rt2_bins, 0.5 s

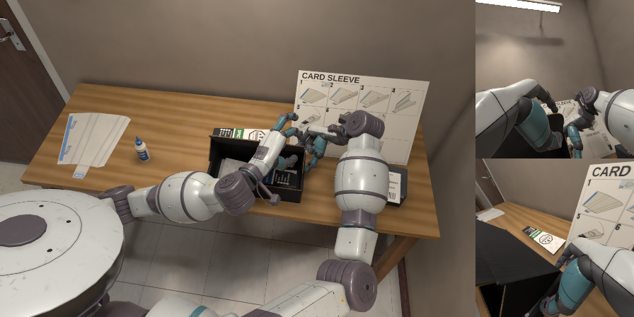R 818 -227 80, -49 31 -81, 76 60 -23, 51, tips 25 8 153, 22 104 155, 9 54 93. L 719 -214 253, 69 -41 -60, -70 -18 -69, 70, tips 17 -26 152, 30 -90 155, 6 -143 152. Base. Camera 73 -336 1082, 53 25 -81, 39 -92 -3

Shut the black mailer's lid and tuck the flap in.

0 128 128 128 128 128 128 180 125 132 128 128 128 128 128 128 128 129 128 128 128 128 128 98 128 128 128 128 128 128 128 124 128 128 128 128
